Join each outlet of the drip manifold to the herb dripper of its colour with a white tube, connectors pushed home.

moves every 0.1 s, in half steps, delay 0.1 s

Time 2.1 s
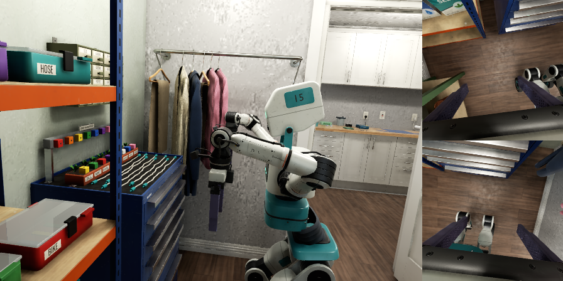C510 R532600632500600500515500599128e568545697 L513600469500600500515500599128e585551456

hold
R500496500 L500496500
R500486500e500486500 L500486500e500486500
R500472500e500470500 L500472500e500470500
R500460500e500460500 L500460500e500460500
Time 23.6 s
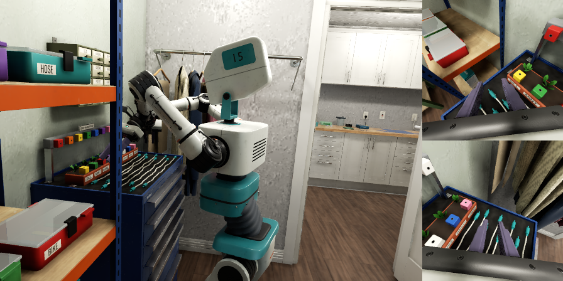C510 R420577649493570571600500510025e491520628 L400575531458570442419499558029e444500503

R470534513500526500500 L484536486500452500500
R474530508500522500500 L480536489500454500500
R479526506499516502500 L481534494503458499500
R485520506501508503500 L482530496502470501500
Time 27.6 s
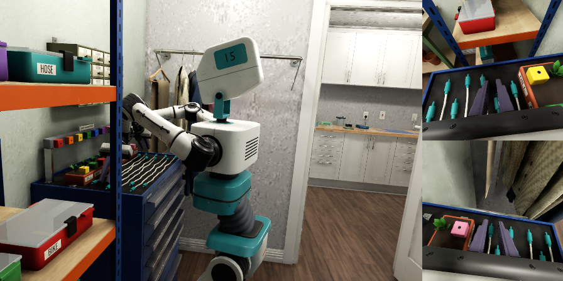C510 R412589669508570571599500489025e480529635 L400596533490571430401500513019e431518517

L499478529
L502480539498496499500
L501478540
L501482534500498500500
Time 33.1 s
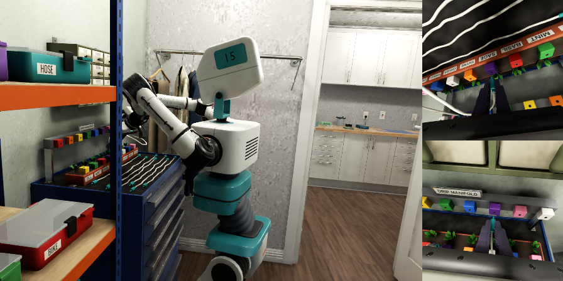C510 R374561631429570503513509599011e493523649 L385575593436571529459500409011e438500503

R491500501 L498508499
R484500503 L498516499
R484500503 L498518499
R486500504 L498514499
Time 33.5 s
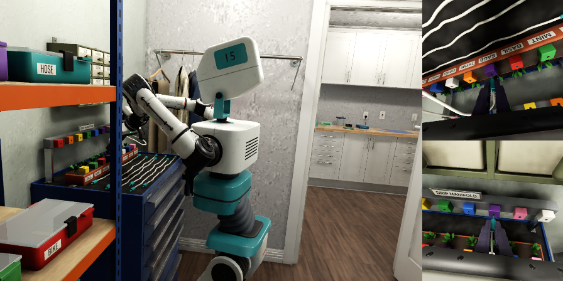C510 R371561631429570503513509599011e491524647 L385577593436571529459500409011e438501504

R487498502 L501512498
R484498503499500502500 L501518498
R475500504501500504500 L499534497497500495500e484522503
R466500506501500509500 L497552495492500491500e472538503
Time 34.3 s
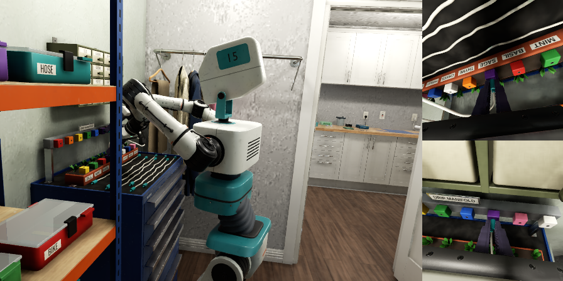C510 R368561632429570503513509599012e487526643 L385581593435571529459499409012e434506504

R459500509
R461500508 L496560492
R470500507502502507500 L497544495493500489500
R484500505501502504500 L499524497496500492500
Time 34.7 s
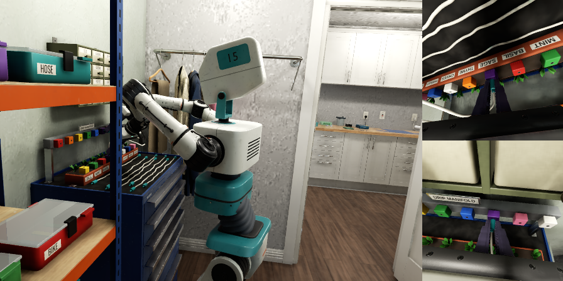C510 R368561632429570503513508599012e487526643 L385581593435571529459499409011e434506504

R493500502499500502500 L500508500499500496500
R500498500500500500500 L500494500503500499500
R503498499501500498500 L500492500502500501500
hold
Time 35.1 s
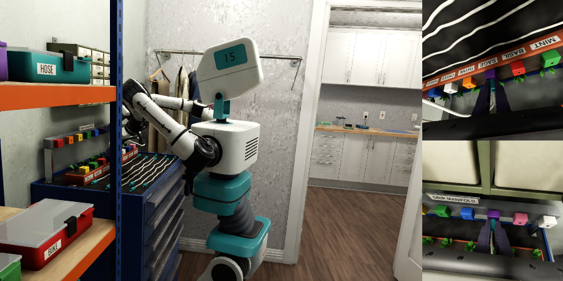C510 R368561632429570503513508599012e488525645 L385581593436571529459500409011e435505503

hold
R500500500499500502500
R496500501
R489498501501500504500
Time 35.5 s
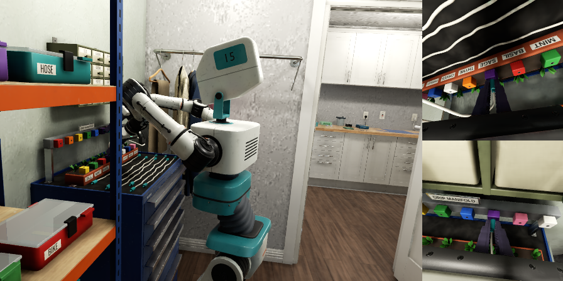C510 R368561632429570503513509599012e489525645 L385581593436571529459500409011e435505503

R482498502502500507500
R473498506501500511500
R464498507501502511500
R460498507
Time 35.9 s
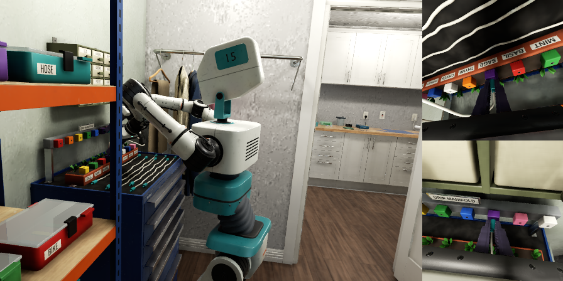C510 R368561632429570503513509599011e488526644 L385581593435571529459500409011e434505504

R460498507
R460498507502500513500
R464498507
R475498506501502509500
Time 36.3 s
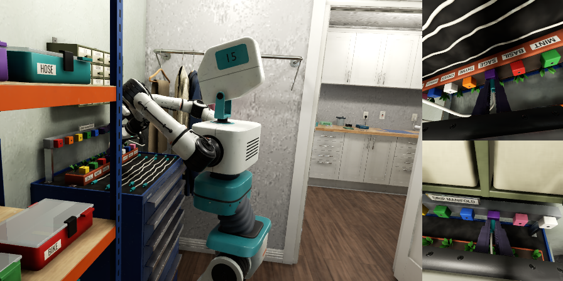C510 R367561632429570503512509599012e487526643 L385581593435570529459500409011e434505504

R488498504501502504500
R497498501501500503500
R504500499500500500500
R505500497
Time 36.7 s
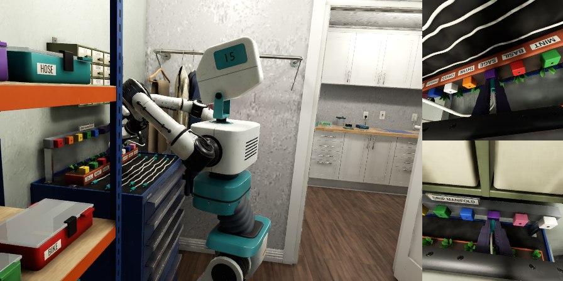C510 R367561632429570503513509599012e488525645 L385581593436571529459500409011e434505503

R505500497501500498500
R506500500 L501492503
R505500497 L500492500
R505500497499500497513 L500492500501500503513
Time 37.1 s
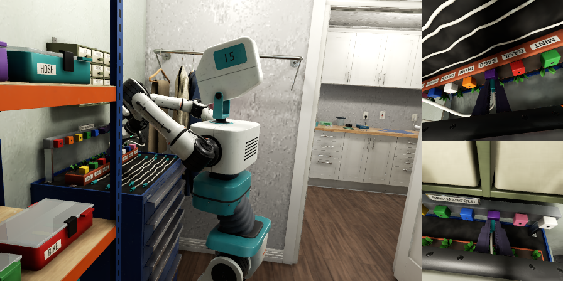C510 R367561632429570503513508599012e488525644 L385581593436571529459500409011e435505503

hold
R506500500
hold
hold
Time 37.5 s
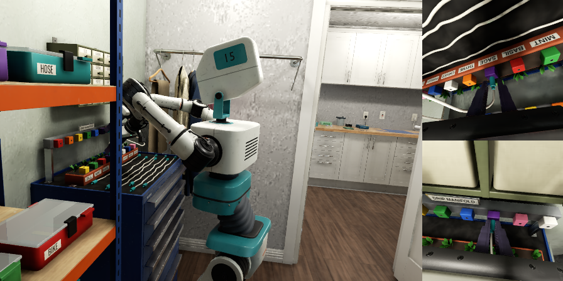C510 R368561632429571503513509599025e488525644 L385579593435570529459500409024e435504503

R503498499500500500500
R503498499 L503502499
R513488500 L515486494
R527476503500502500500 L527468488496504499500
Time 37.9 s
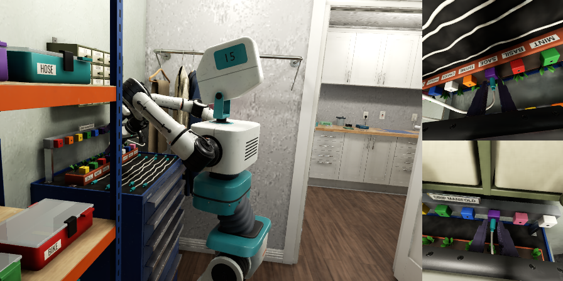C510 R369560632429571503513509599025e489524645 L386578592435570529459500409024e435504503

R539468503499510497500 L532458486487512494500
R547466503495518496500 L530452485479522489500
R555466506494528494500 L525446487469530485500
R563468508491536490500 L523444487465534484500
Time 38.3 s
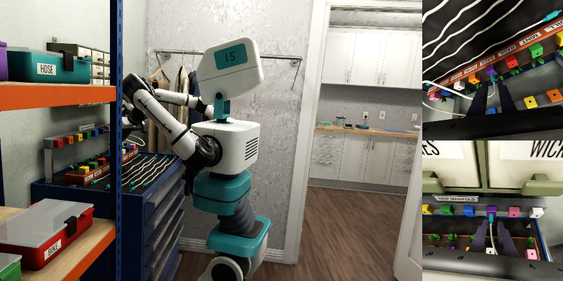C510 R379553632432573510526511596025e496518648 L392568589445579527445490417024e437500498

R568472512491542490500e527456494 L527452475464536482500
R570480517491544490500e529458495 L530464461462536481500
R573490520489544490500e528468499 L533478452462538481500
R574500525489544490493e525478502 L532490448464538482493
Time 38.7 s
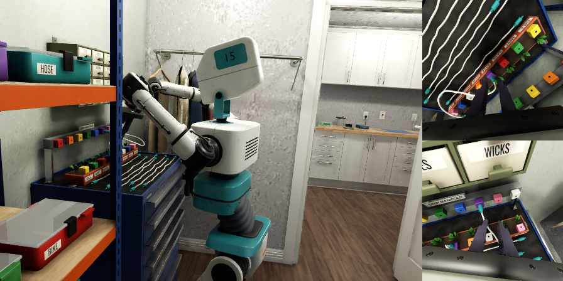C510 R395548636442578525556516581025e502509647 L399559582463592516423480440024e437500497

R573508529489544490500e522482503 L529500444463536483500
R569516527489542490500e520486503 L528504442463536483500
R562530529489542490500 L526510441461536483500
R549544531491544490500 L522516442462536481500
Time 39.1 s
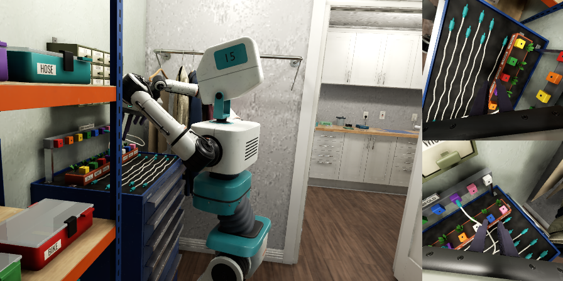C510 R410552642457584534580517558018e506507648 L405560569477597498407478470017e436502497

R528560530491544490500 L513526443464536482500
R506570527489544490500 L501534446463536483500
R490572524489544490500 L488540454465534484500
R480572521491542490500 L479544463467530485500
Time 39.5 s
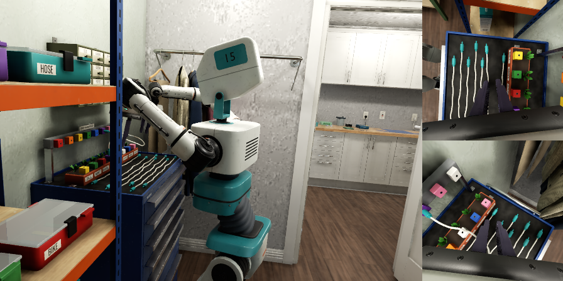C510 R413566648476589538595514526018e499511646 L406567558487596477401487501017e433506500

R475570517491542490500 L465554467477520488500
R472566514490540492500 L453564470487512494500e482528502
R473558512492534493500 L448564474
R475548511495528496500 L451554482
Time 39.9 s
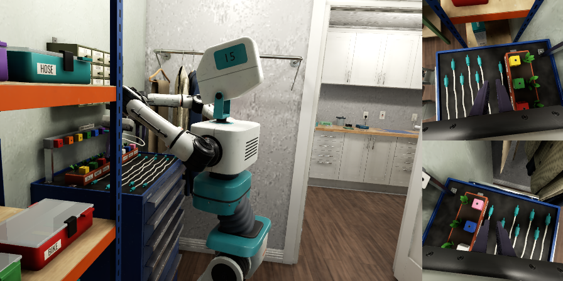C510 R407580651494593536600508496018e485521638 L397580551490594467401494513017e429513503

R480536508496518499500 L463542490
R485526506498508499500 L472528495
R492514504 L485514499
hold
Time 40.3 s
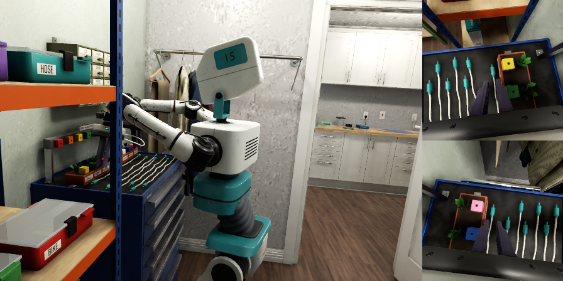C510 R404586652498594534599506487018e480526633 L390586549490594467401494512017e427517503

L500500500
R500498500
hold
hold
R498526499 L498524499
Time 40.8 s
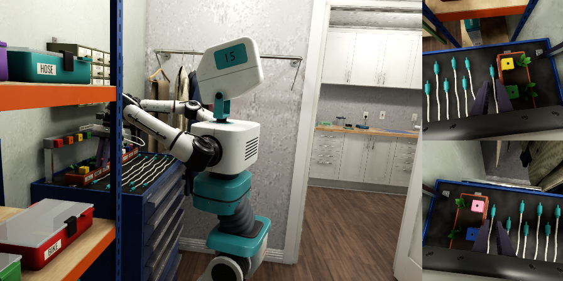C510 R404586653498594535599507487018e480526633 L390587549489594467401493513017e427517503

R496552501 L496550501
R493558502 L493558502
R495546503 L494546500
R498530499 L498530499
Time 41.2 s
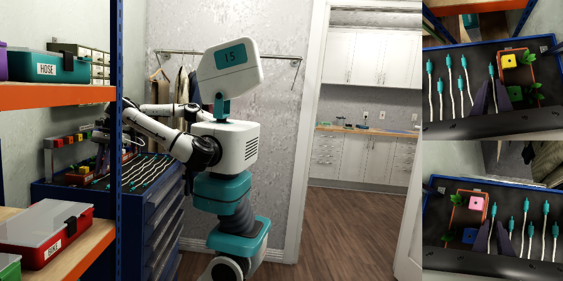C510 R403596653498594534599507487018e479531634 L389596550489594467401493513017e425522503

R502518501 L501518498
R513512498 L513512498
R526506498 L527506496
R528500499 L529500495
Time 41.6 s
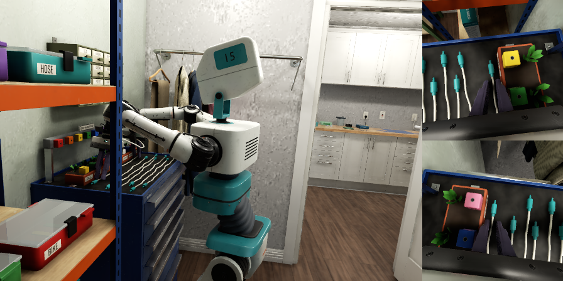C510 R404600653498594535599507487018e480532636 L390600549489594467401493513017e424523502

R523498499 L523496495
R512486502 L510486495
R503472505503500499507 L502472494498500499507
R499462508515500494500 L496464492485502499500
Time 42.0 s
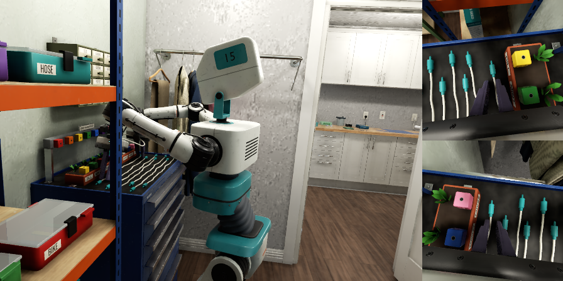C510 R409598653498594535599507487018e484528640 L395598548489594467401493513017e425520500

R498460512528500491500 L496460488468502500500
R496460524539498490500 L491462476458502499500
R496462537544498489500 L488464466454500499500
R495468539541500491500 L489470465458500501500
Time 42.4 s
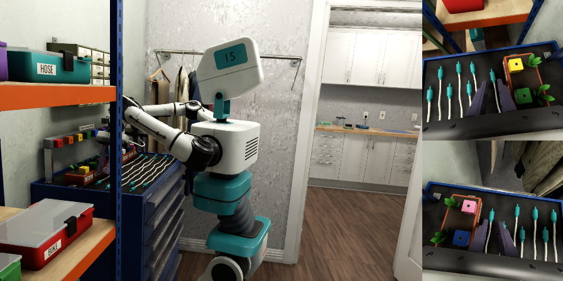C510 R408591656502586551599504489025e480526634 L394590545489586449401496515024e427520510

R497478533532500492500 L491478470466502499500
R498488518519498494500 L494488481481502500500
R500496506
hold
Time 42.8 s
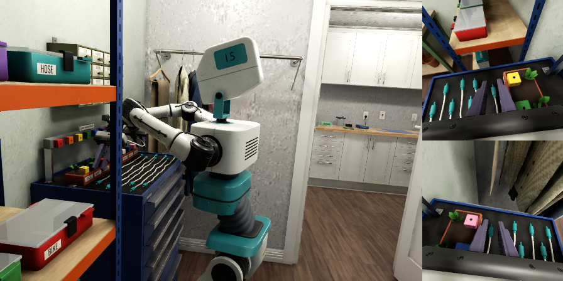C510 R408585662507571570600500490025e476527627 L392586539489571430401500516024e430523518

R500500500 L500500500
R500506500 L500506500500498500500
R501534498500502500500 L501532503500492500500
R499560497 L505560504500488500500
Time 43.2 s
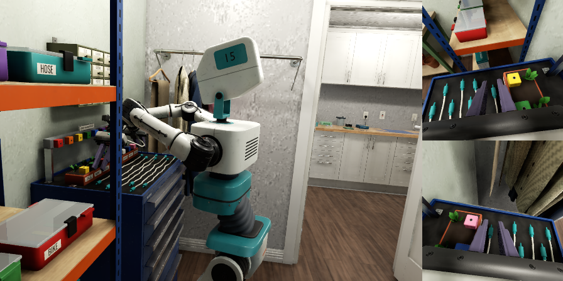C510 R408586663507571570600500490025e476529627 L392587539490571430401500515024e429525519

R499560497 L503560503500492500500
R501544498 L502544501
R501528498 L502528501
R500520500 L500520500
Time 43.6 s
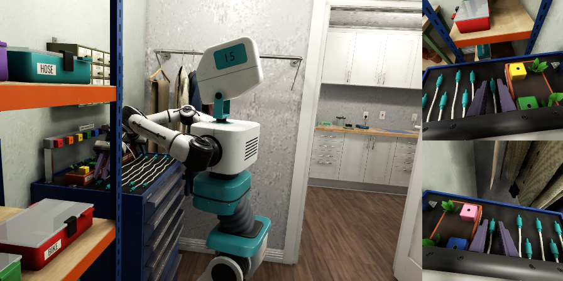C510 R408597662508571570599500489025e475533627 L392597539493571429400500510024e428530521

R500512500 L498510499
R500504500
R500504500500500500475 L498504499500500500475
hold
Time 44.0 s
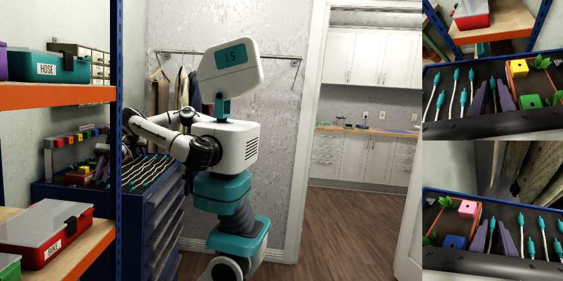C510 R408599662507571571599500490025e475534627 L392599539493571430400500510025e428531521

hold
hold
hold
hold
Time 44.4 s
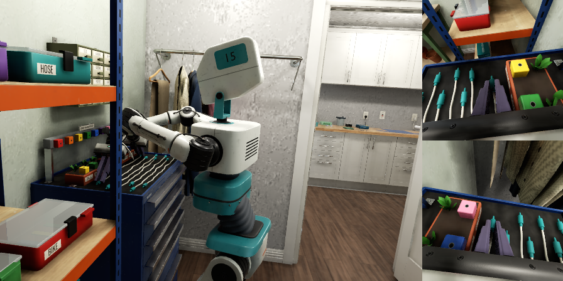C510 R408599662507570571599500489011e475534627 L393599539493570429400500510012e428531521

hold
hold
R500484500 L502482501e504482499
R505462497 L506458502
R518440496e517466518 L523436501
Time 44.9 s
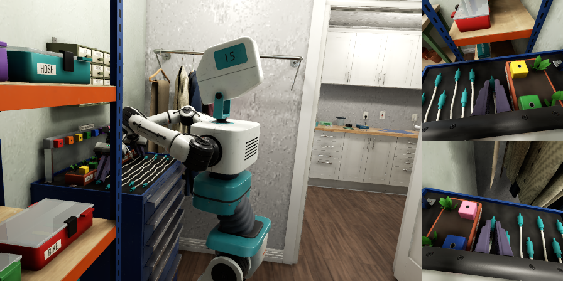C510 R408596662507570571599500490011e476532628 L393595539493571429400500510012e429528521

R534434492e527454526 L542432499500498500500
R556440489 L566440497502496501500e517438474
R578452486 L585454493504494506500e523428470
R592468484497496501500 L587472491513484513500e527426463
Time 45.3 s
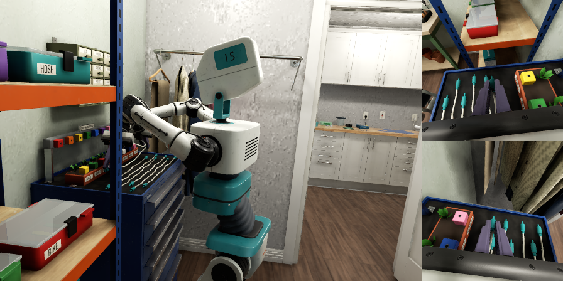C510 R417584660507570571600501490011e481523633 L404584539493571430400498509012e431519517

R594480483495488503500 L580484493523474520500e525434451
R589480479492480506500 L578484495527468526500e524438441
R583470473490472509500 L575474496528466529500e529438438
R566452461490466511500 L566458499530464529500e538440437
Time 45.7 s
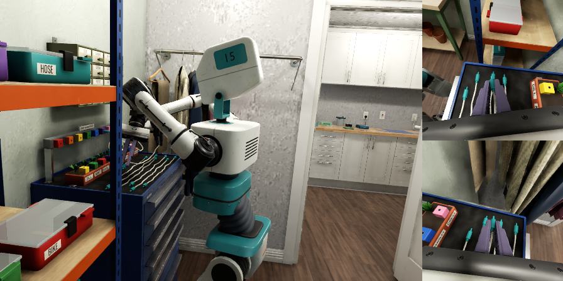C510 R437579655494573568600505503011e499512647 L421579537491581442402481489011e437504507

R544438451488464511500 L551444500530464529500e546442438
R511428442488464511500 L526432504530466529500
R481428437489462513500 L501426511530466529500e534466448
R455440432489460513500 L473434518530466529500e524480460
